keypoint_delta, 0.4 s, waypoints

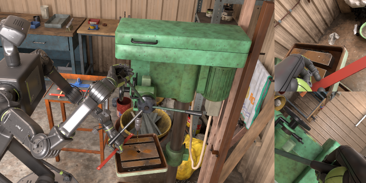R -3 535 956, 84 2 54, -54 14 83, 0, tips 17 55 119, 19 61 126, 4 41 121, -12 45 119, -27 50 109. L -81 1128 1088, -3 100 -5, -86 0 51, 6, tips 17 -32 106, 18 -61 109, 6 -45 63, -10 -43 56, -22 -42 51. Base. Camera 1864, 2 54 84, 100 -4 0

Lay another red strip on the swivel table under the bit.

R498506495499496502499496502t504518489i501476490m500498500r501498499l499500500 L527530487498500491487500497t500497497i502507497m500501501r500501500l500500501 B500500500
